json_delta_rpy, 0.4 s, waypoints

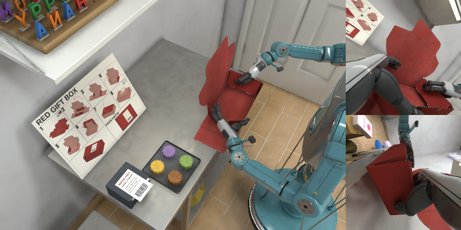R 502 -104 60, 62 23 -75, -6 97 24, 26, tips 15 27 124, 21 67 125, 4 69 124. L 439 95 77, 14 -99 -6, -98 -12 -16, 96, tips 16 22 118, 22 -116 118, 3 -117 119. Base. Camera 205 906 1116, 33 -50 -80, -83 -55 0

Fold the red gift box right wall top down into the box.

{"right": {"position": {"x": -5.8, "y": 4.8, "z": 19.2}, "rotation": {"roll": 2.0, "pitch": 3.2, "yaw": 0.9}, "grip": 0.10, "thumb": {"thumb_x": 1.3, "thumb_y": 5.9, "thumb_z": -1.3}, "index": {"index_x": -0.4, "index_y": -7.4, "index_z": -1.7}, "middle": {"middle_x": 0.0, "middle_y": -2.1, "middle_z": -0.3}}, "left": {"position": {"x": 4.2, "y": 0.3, "z": 4.6}, "rotation": {"roll": 0.3, "pitch": 0.0, "yaw": 0.0}, "thumb": {"thumb_x": -0.2, "thumb_y": -0.7, "thumb_z": 0.4}, "index": {"index_x": -0.1, "index_y": 0.4, "index_z": 0.2}, "middle": {"middle_x": 0.5, "middle_y": 0.5, "middle_z": 0.0}}, "base": {"forward": -0.2, "left": 0.1, "turn_left": 0.0}}
